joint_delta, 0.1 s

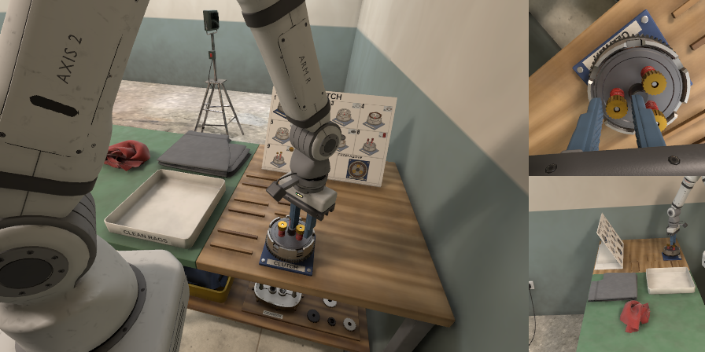R joints 64 25 129 0 27 165, 236 -363 921, 0 -1 -100, 75 66 0, 28. Torso joints 535. Base. Camera -155 -242 1333, 82 -7 -57, -7 -100 3

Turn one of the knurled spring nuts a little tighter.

R500484500502515314500 B500500500
